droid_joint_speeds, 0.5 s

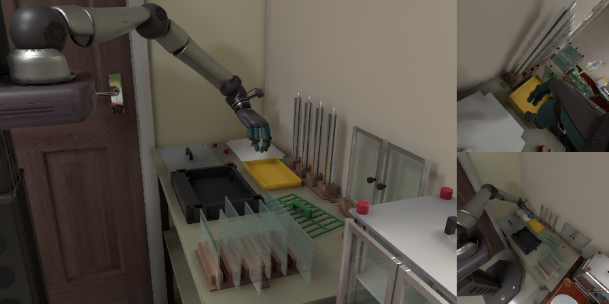R joints -41 88 -26 45 -20 65 120, 650 175 63, 6 -17 -98, 30 -94 18, 19, tips 15 30 125, 23 63 125, 6 64 125, -10 40 66, -22 39 59. Torso joints 839. Base. Camera 193 -962 506, 27 90 -35, 96 -29 -1

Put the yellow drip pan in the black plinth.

[0.00, 0.04, 0.00, -0.02, 0.00, -0.01, 0.02, 0.80, 0.000, 0.000, 0.000, 0.000, 0.000, 0.000, 0.000, 0.000, 0.000, 0.000, 0.000, 0.000, 0.000, 0.000, 0.000, 0.000, 0.000, 0.000, 0.000]
